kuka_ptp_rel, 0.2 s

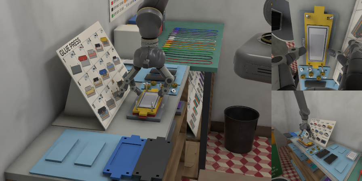R joints -3 34 14 125 -25 27 5, 471 113 61, -1 1 -100, 95 32 -1, 60, tips 0 -43 168, 30 102 173, 0 40 169, -30 101 173. Torso joints 853. Base. Camera -162 1225 616, 49 -78 -39, -85 -52 -1

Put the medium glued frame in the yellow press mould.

PTP_REL {A1 -0.39, A2 -3.89, A3 0.16, A4 1.88, A5 -0.03, A6 1.88, A7 -0.11}
GRIP(59.4)
SET_index({index_x 0.0, index_y 11.2, index_z -7.5})
SET_ring({ring_x 0.0, ring_y 11.1, ring_z -7.5})
